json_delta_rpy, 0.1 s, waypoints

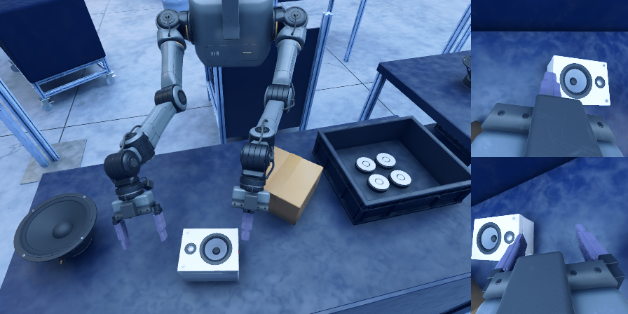R 835 -226 123, 63 23 -74, 15 -97 -17, 94. L 826 45 133, 69 -14 -71, -9 -99 10, 0. Base. Camera 1151 37 788, -68 -2 -73, -1 100 -2

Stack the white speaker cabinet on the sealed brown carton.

{"right": {"position": {"x": 2.2, "y": 13.9, "z": -54.5}, "rotation": {"roll": 0.4, "pitch": 0.2, "yaw": -0.5}}, "left": {"position": {"x": 1.2, "y": 11.9, "z": -50.6}, "rotation": {"roll": 0.5, "pitch": -0.4, "yaw": -0.2}}, "base": {"forward": 0.2, "left": 0.1, "turn_left": 0.0}}
